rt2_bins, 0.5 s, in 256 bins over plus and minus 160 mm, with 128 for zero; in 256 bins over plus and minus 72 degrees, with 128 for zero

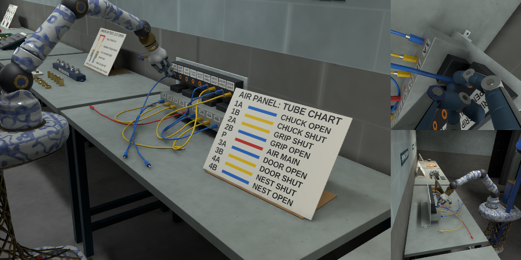R 733 77 193, 51 -1 -86, 86 0 51, 14, tips 0 28 102, 8 -1 143, -9 -1 143. Base. Camera -236 -1452 609, 56 75 -36, 81 -59 2

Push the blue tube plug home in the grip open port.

0 128 128 128 128 128 128 209 128 128 127 151 134 137 104 133 137 128 128 128
